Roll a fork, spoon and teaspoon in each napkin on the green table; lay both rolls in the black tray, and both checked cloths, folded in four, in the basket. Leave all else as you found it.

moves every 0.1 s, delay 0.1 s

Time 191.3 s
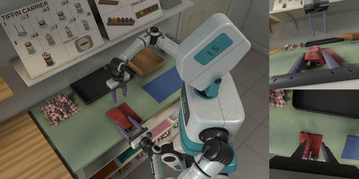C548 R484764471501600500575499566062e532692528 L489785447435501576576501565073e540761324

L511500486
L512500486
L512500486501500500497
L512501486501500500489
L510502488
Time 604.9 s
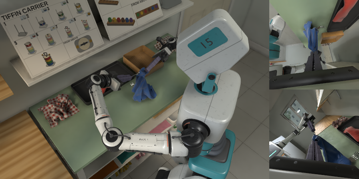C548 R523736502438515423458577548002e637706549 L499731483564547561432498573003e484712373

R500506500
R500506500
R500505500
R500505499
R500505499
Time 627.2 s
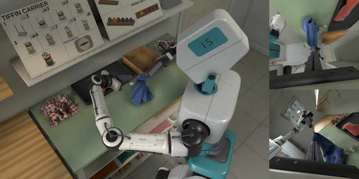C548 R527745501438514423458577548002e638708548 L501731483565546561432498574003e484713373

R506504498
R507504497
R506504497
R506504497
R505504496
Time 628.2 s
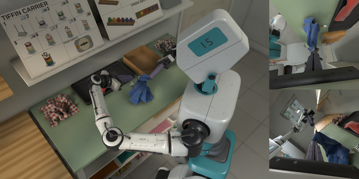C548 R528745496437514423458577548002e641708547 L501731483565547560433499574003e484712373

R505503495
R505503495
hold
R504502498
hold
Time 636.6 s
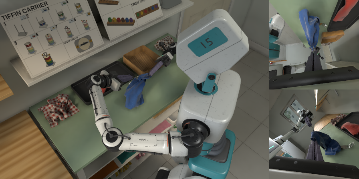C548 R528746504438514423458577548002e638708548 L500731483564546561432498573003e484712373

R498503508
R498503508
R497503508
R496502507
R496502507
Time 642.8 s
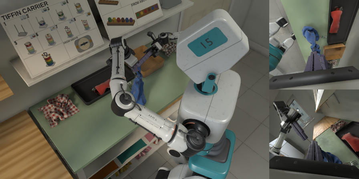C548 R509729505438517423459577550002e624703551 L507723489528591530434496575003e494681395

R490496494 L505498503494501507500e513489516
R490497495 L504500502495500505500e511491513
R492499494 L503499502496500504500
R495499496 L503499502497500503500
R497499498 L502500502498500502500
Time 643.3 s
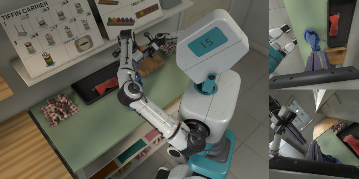C548 R504728501438517423459577550002e620702552 L509722491517596521434495575003e500674403

hold
hold
hold
hold
hold
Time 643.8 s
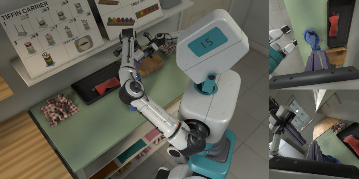C548 R503728501438517423459577550002e619702552 L509722491516597520434495575003e502673404

hold
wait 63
R499499500
R499498499 L501502500
R499496499 L501503500
R499495499 L501504500
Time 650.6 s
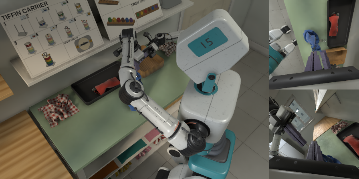C548 R503727501438517423459577550002e619702552 L509723491516597520434495575003e502674404

R499495499 L501505500
R498495499 L502506500
R498493500 L502506499
R498492500 L502507499
R498493500 L503507500
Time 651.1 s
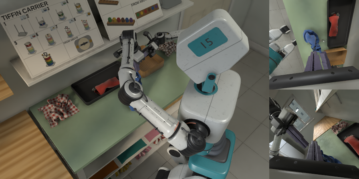C548 R503726500439518423460577550002e619701552 L509724491515597521434494575003e501674404

R497492500 L503507500
R498491500e499496500 L503508500
R498491499e500494499 L504508499
Re499499500 L500504500
R500499499
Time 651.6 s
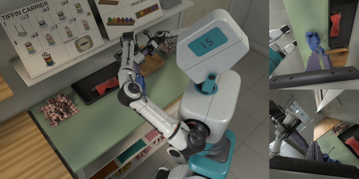C548 R502723500438517423459576550002e619699552 L510728491517597520435496576000e500676404

hold
hold
hold
L500500500
hold
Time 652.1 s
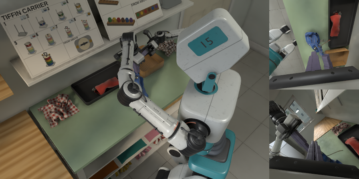C548 R502722500438517423459577550002e619700552 L510728491517597520435496575000e500676404

hold
hold
hold
hold
hold
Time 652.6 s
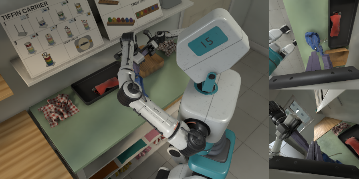C548 R502722500438517423459577550002e619700552 L510728491517597520434496575000e500676404

hold
hold
hold
hold
hold
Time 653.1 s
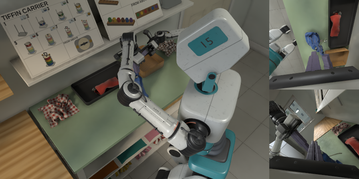C548 R502722500438517423459577550002e619700552 L510728491517597520434496575000e500676404

L501500500500498500500
L501500499501496501500
L502499499502493501500
L503499498502489502510
L503500498502486502507
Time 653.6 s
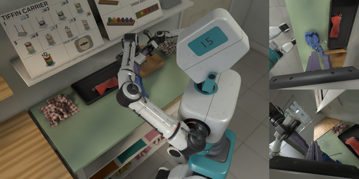C548 R502722500438517423459577550002e619700552 L510728491514596523428493570000e499675402

L504500498503485502509
L504499498504484503500
L504499498504483503506e504484489
L504499497503483503500
L504499497503484503506
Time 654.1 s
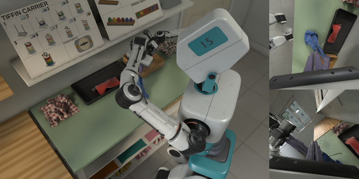C548 R502722500438517423459577550002e619700552 L512728490500595531411485544010e499668395

L504499497503484502500
L504499497504483502500
L503500498504483502500
L502501499504484502504e510485498
L502502500505484501500
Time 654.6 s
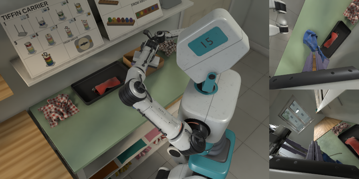C548 R502722500438517423459577550002e619700552 L514727488485592535403479513016e503661392

L502503500506484500500
L501504502507485499500
L500505502508485499503
L500505502508485499500e511490501
L500504502507485499500
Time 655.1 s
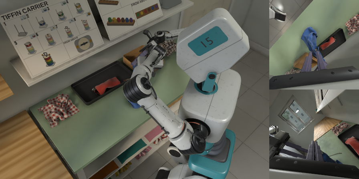C548 R502723500438517423459577550002e619699552 L515729489474587541404480482019e508655392

L500504502507484499500
L499506502507484499503
L499505502508485499500
L500505501508485500500
L500504501508484500500
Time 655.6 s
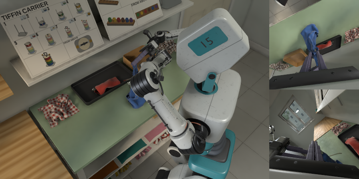C548 R502722500438517423459577550002e619699552 L515732490463582544413486452022e514651395

L500505501507484499503e516493511
L499505501507485499500
L500504502508485499500
L500504501507487499500
L500504500505489500500
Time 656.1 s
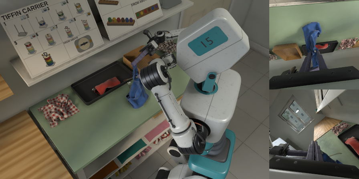C548 R502722500438517423459577550002e619699552 L515735491451576542431496428025e522648400

L500502500504492500500
L500501501503495500500
hold
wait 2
L499501500
L497503500500500499497
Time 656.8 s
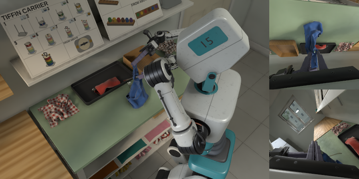C548 R502722500438517423459577550002e619699552 L514736491447574541439500421025e526648404

L495506501
L493507502500500500500
L493508502
L494508503
L495507503e502503505
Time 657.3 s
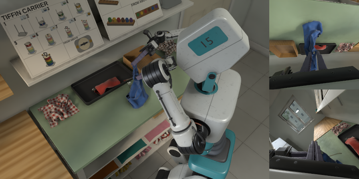C548 R502722500438517423459577550002e619699552 L511739492447574541439500421022e524649405

L495507503
L495507504
L494507504
L494507504
L496507504
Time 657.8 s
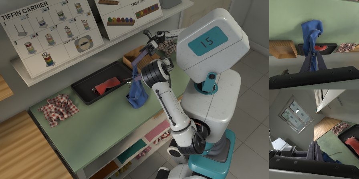C548 R502722500438517423459577550002e619699552 L508743494447574541439500421022e523652407

L497505503
L498503502500500500497
hold
L499501500
hold
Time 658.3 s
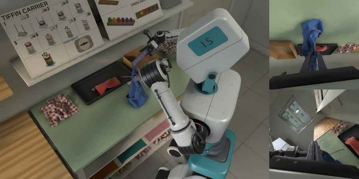C548 R502722500438517423459577550002e619699552 L507745495447574541439500421022e522653408

hold
hold
hold
hold
hold
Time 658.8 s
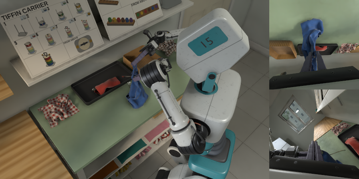C548 R502722500438517423459577550002e619699552 L507745495447574541439500421019e522653408

L500500500500500500491
hold
hold
hold
hold
hold
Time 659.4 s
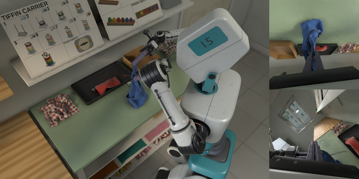C548 R502722500438517423459577550002e619699552 L507745495447574541439500421010e522653408

L500500500500500500495
L500500500500500500495
hold
hold
hold
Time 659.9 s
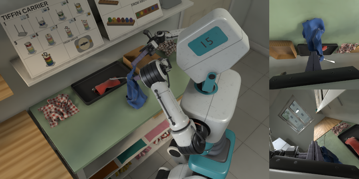C548 R502722500438517423459577550002e619699552 L507745495447574541439500421000e522653408

hold
hold
hold
hold
hold
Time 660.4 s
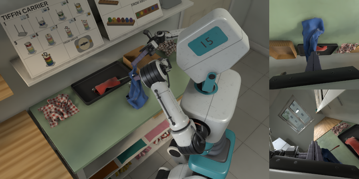C548 R502722500438517423459577550002e619699552 L507745495447574541439500421000e522653408

hold
hold
hold
hold
L501498499501500501500
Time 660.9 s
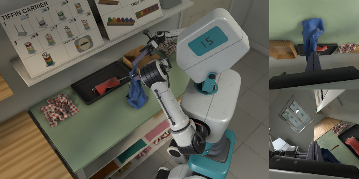C548 R502722500438517423459577550002e619699552 L507745495447574541439500421000e522653408

L503497498502500503509
L505494497504500505500e503498500
L507492496505500507515e499500500
L508491495506500508500e498502500
L508491495506500507500e496504501
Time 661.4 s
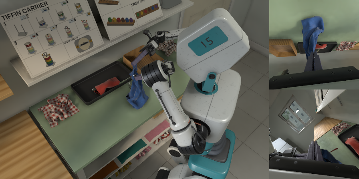C548 R502722500438517423459577550002e619699552 L509743494442568545439500421014e523652408

L505494497503500505500e486511501
Le477519501
L500501500500500500500e474524500
Le476525500
L500500500e477527500
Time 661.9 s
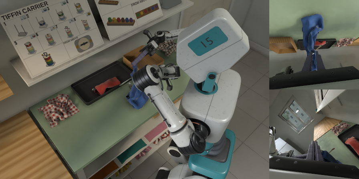C548 R502723500438517423459577550002e619699552 L511740492437561548439500421015e515660409

L500499500500500500507e480527501
L502497498502500503500e490517503
L505493496505500506509
L507493497505500506500
L505495498503499504500
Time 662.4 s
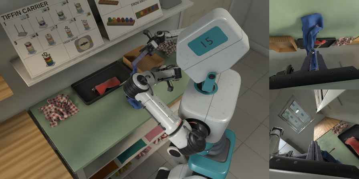C548 R502722500438517423459577550002e619699552 L512739492435557550439500421024e507670409

L502498498501500502500
hold
hold
hold
R499500499 L500500500500499500500
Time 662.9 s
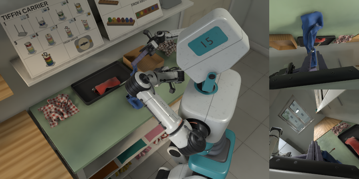C548 R502722500438517423459577550002e619699552 L513737491433553552439500421024e509669410

R498500498 L499500499
R496500497 L497500498500499500500
R494500496 L495500498500498500500
R491500495 L494500497500497501500
R490499494 L494500496500497501500
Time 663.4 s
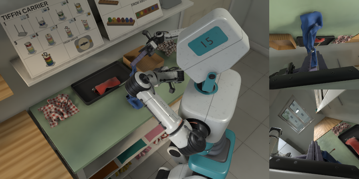C548 R501723498438517423459577550002e617699552 L512737490432553550441500419024e508669410

R490499494 L492500496501496500500
R489499493 L491500495501495500500
R489500493 L490500494500495501500
R490500493 L490500494500495501500
R489500493 L489500494500495501500
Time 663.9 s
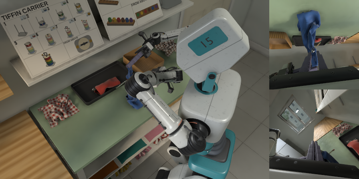C548 R495722495438517423459577550002e611699552 L508737488427552545447500415024e508670410

R489500493 L489500493500495501500
R489500494 L490500493500495500500
R490500493 L491500495501495500500e501498499
R490500493 L492500496501496501500
R490499494 L493500496500497501503
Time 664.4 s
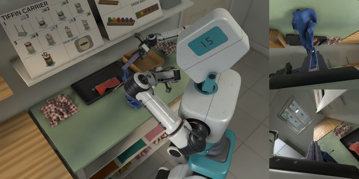C548 R489723491438517423459577550002e604698552 L502737484423551538456500410024e508670410

R491499495 L494500496500497500500
R493500496 L495500497500498500500
R496500497 L497500498500499500500
R497500498 L498500499500499500500
L499500499
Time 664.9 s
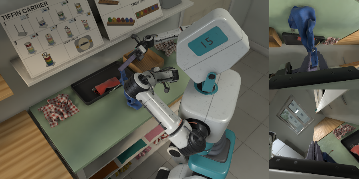C548 R485722488438517423459577550002e600698551 L499737483421550535460500408027e507670409

hold
hold
hold
hold
hold
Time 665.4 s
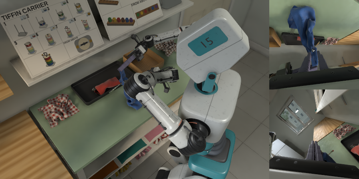C548 R484723488438517423459577550002e599698551 L499737482421550534460500408027e507670409

hold
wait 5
L499501501
L497503503
L494505505
L493506506
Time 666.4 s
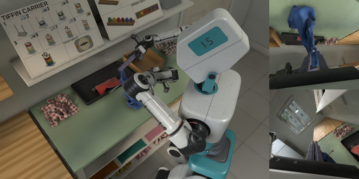C548 R484723488438517423459577550002e600698551 L498738483421550534460500408027e507670409

L493506506
L492506506
L492506505
L492506503
L492505503
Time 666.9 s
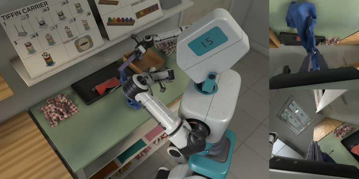C548 R484723488438517423459577550002e600698551 L494741486421550534460500408027e506673410

L492504503500500500497
L492505503500500500506
L493505503e500501501
L495504502
L497502501
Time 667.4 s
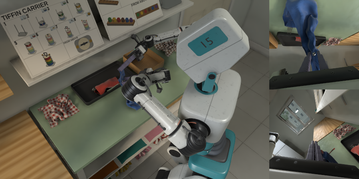C548 R484723488438517423459577550002e599698551 L489744488421550534460500408027e505675410

L498501501
hold
L500500500
hold
hold
